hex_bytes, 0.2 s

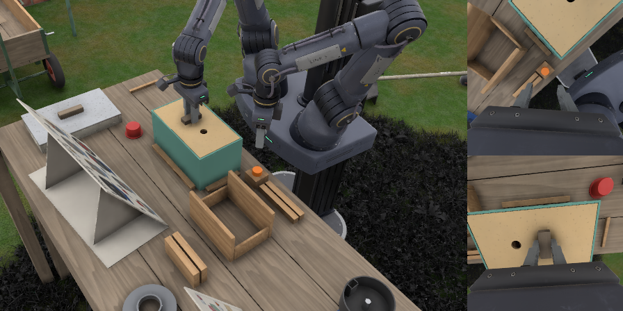R -84 902 1063, 0 100 0, -61 0 79, 23. L 115 867 947, 0 100 0, 21 0 98, 50. Base. Camera 1049, 3 71 71, 100 -4 0

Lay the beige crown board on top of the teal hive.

800800800800800800A1F8008008008008008008B6800800800
